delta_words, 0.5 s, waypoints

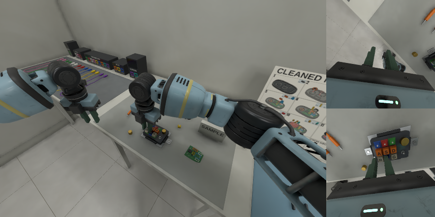R -69 408 312, -4 100 -1, 85 2 -53, 20. L -305 376 332, 0 100 -1, 100 0 1, 30. Base. Head 0 43. Camera 456, 0 68 73, 100 0 0

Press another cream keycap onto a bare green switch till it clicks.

R left 1 up 5 tipright 1 B500500500 E500500
